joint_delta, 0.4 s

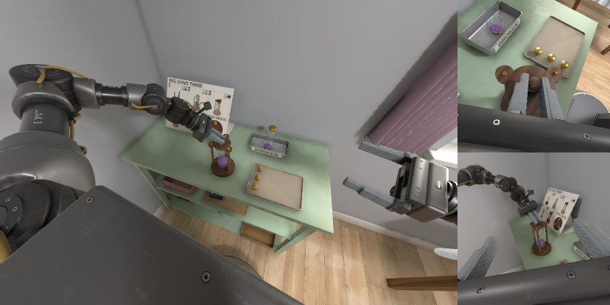R joints 32 45 -7 137 -54 10 -99, 426 -134 1184, 25 97 -7, 97 -24 8, 110. L joints 102 65 -119 112 -25 14 -106, 528 267 1001, 30 -69 -66, -92 -39 0, 16. Torso joints 758. Camera 120 34 1451, 59 29 -75, 44 -90 0

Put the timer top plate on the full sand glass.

R500500500501500500501500 L503502501503495500502484
